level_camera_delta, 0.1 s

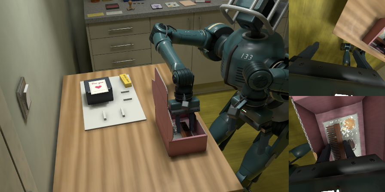R 124 733 907, 4 98 -20, -98 0 -19, 41. L 270 580 663, 0 100 0, -45 0 90, 110. Base. Camera 760, -2 54 84, 100 5 0

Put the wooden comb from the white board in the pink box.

R500501500500500500514 B500500500
